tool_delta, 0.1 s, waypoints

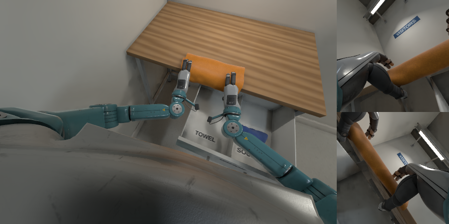R 287 441 334, 35 46 82, -15 -83 53, 85, tips 15 -4 124, 21 96 125, 4 96 125. L 104 439 411, 35 45 82, 8 86 -51, 85, tips 15 4 124, 21 -96 125, 4 -96 125. Base. Camera 1284, 0 91 40, 100 0 0

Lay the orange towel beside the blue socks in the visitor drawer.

R500502509500500500500t500500500i500500500m500500500 L501498509500500500500t500500500i500500500m500500500 B500500500
